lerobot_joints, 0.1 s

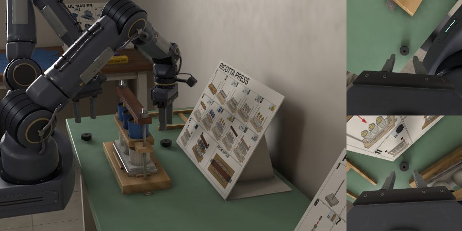R joints -25 56 14 78 -32 63 88, 482 68 80, 0 0 -100, -57 -82 0, 49. L joints 7 5 15 144 -34 40 -25, 246 200 80, -1 0 -100, -88 -47 1, 49. Torso joints 479. Base. Camera 61 -1455 645, 26 91 -32, 96 -28 0
{"right_j1.pos": -25.2, "right_j2.pos": 56.1, "right_j3.pos": 13.9, "right_j4.pos": 78.3, "right_j5.pos": -32.0, "right_j6.pos": 62.6, "right_j7.pos": 87.7, "right_grip.pos": 45, "left_j1.pos": 6.6, "left_j2.pos": 4.8, "left_j3.pos": 15.4, "left_j4.pos": 144.4, "left_j5.pos": -34.2, "left_j6.pos": 39.6, "left_j7.pos": -24.5, "left_grip.pos": 45, "t1.pos": 478.5, "forward.pos": 0.0, "left.pos": 0.0, "turn_left.pos": 0.0}

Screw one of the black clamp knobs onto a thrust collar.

{"right_j1.pos": -25.2, "right_j2.pos": 56.5, "right_j3.pos": 13.7, "right_j4.pos": 78.5, "right_j5.pos": -32.1, "right_j6.pos": 62.1, "right_j7.pos": 87.8, "right_grip.pos": 45, "left_j1.pos": 6.6, "left_j2.pos": 4.8, "left_j3.pos": 15.4, "left_j4.pos": 144.4, "left_j5.pos": -34.2, "left_j6.pos": 39.6, "left_j7.pos": -24.5, "left_grip.pos": 45, "t1.pos": 478.5, "forward.pos": -0.1, "left.pos": 0.0, "turn_left.pos": 0.0}
